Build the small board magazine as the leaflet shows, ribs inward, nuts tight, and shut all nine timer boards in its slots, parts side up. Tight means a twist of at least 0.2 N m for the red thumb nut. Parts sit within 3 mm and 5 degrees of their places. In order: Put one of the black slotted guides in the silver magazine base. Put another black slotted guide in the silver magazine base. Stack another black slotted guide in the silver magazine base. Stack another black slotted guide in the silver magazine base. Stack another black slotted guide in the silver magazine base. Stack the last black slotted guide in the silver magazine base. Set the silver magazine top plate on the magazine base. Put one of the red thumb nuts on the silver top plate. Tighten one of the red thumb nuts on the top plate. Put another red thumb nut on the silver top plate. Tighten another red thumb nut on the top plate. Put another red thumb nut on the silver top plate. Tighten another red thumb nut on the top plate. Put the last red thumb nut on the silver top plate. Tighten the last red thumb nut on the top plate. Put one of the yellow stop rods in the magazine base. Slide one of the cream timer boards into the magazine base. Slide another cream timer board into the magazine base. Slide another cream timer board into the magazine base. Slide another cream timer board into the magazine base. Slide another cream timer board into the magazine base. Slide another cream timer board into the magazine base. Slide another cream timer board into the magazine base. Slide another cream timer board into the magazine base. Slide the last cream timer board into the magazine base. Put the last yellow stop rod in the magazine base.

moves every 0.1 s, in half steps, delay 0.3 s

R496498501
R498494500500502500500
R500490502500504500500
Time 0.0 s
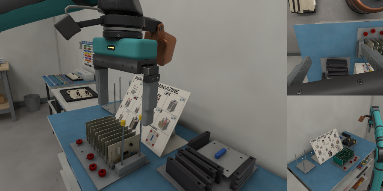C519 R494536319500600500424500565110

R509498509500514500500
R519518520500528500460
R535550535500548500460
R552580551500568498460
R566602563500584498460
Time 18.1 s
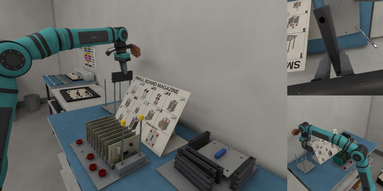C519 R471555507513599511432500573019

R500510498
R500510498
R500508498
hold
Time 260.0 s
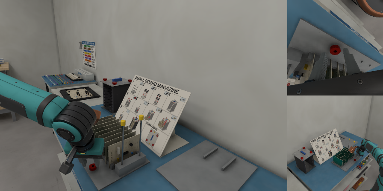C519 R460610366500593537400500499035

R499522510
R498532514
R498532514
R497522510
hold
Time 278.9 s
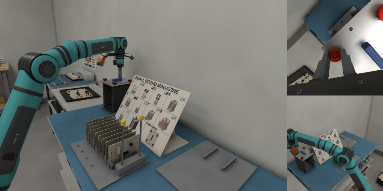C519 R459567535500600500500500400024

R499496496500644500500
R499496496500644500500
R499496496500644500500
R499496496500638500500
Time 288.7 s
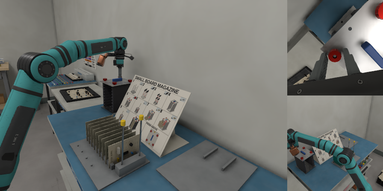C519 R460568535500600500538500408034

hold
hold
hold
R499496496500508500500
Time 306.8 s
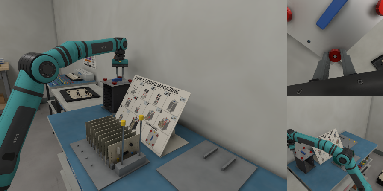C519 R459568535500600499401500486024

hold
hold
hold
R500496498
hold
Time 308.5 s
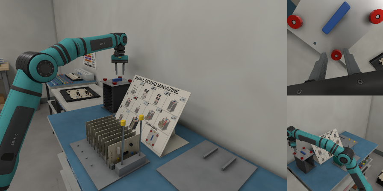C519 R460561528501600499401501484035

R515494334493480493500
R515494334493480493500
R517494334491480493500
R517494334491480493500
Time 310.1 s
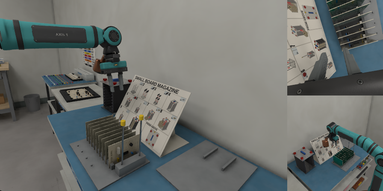C519 R474559421517598486420505440035

R531496338487482496500
R532498342487482496500
R528498359489484495500
R523498381491486495500
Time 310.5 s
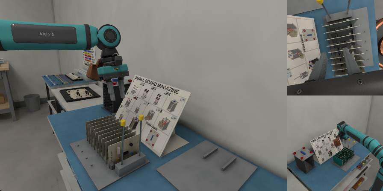C519 R480559395521596483427503431035

R519506419
R513512450496496499500
R508512475496498499500
hold
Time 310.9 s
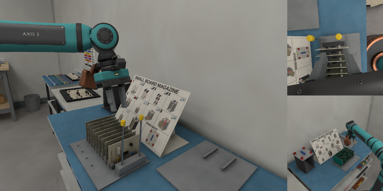C519 R485560372524595480434501425035

hold
hold
hold
hold
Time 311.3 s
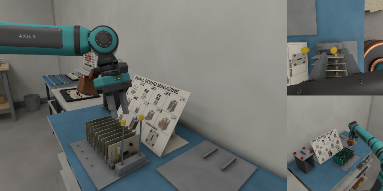C519 R486562368525595479435500424035

hold
R496498501
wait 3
R504510499
R510522499
R513534494
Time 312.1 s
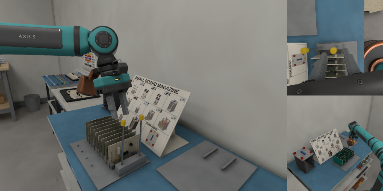C519 R486562368525594479435500424035

R511536492
R507526493
hold
hold
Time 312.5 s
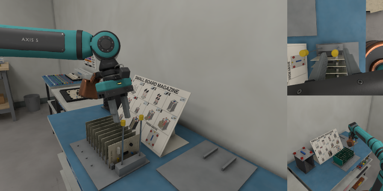C519 R488567367525594479435500424035

hold
hold
R498498500500500500472
hold
hold
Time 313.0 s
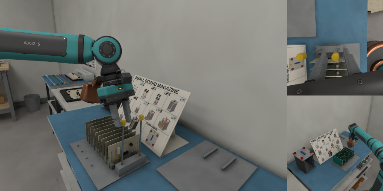C519 R489568367525594479435500424035

hold
hold
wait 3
R498484498
R498468498
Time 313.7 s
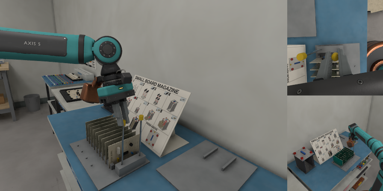C519 R489568367525594478435500424014

R498444498
R498424500
R496402501
R497390507
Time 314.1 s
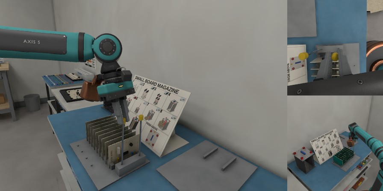C519 R489564367525595479435500424014

R495392523500496500500
R493404548500492500500
R490420582500486502500
R486432613502482502500
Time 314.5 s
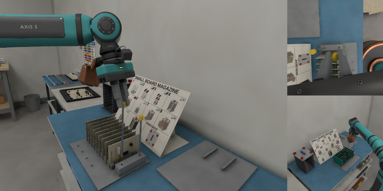C519 R489548368525595479436500423014

R485440633502478502500
R484442644502476502500
R483442648502474502500
R483442648502474502500
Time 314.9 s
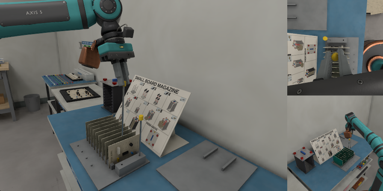C519 R487536384526595481443499418014

R483442648502474502500
R483442648502474502500
R483442650502474502500
R483444650502474502500
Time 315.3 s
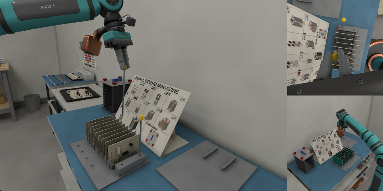C519 R485527408527595486455499411014

R483446652502476500500
R484452654502474500500
R482458654502474500500
R482466656502474500500
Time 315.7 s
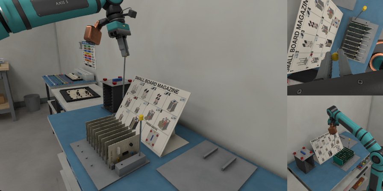C519 R482517433528595490469499405014

R482472656502474500500
R482480658502474500500
R482486660502474500500
R482494660502474498500
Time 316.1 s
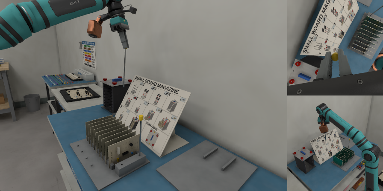C519 R480511459529596495483500402014

R484500660502474498500
R484506658500474498500
R484510658500474498500
R484514658502476498500
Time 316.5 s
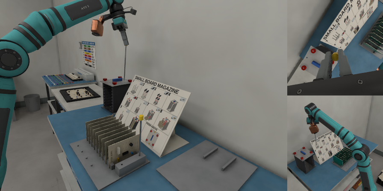C519 R477510485530595499497500400014

R484516654502476498500
R484516646502476498500
R486516625500480498500
R488518599500484498500
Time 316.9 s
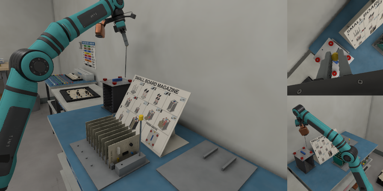C519 R475512511531595504511500401014

R493522562
R496524531502494498500
R497516508
hold
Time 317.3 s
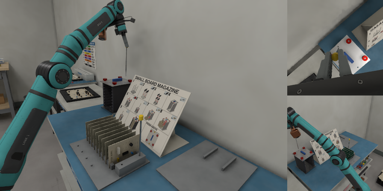C519 R473515530531595506521500402014

hold
hold
hold
hold
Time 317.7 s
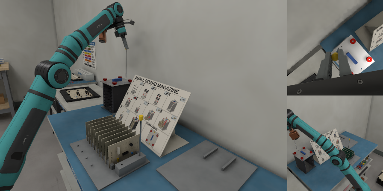C519 R472517532532594508523500403014

hold
hold
R501498494
hold
R501498494
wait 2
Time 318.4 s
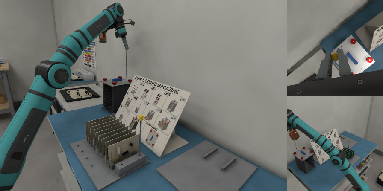C519 R473517532532594507522500403014

R501498494
R501500490
R502500488
R502500486
R502500486502500500500
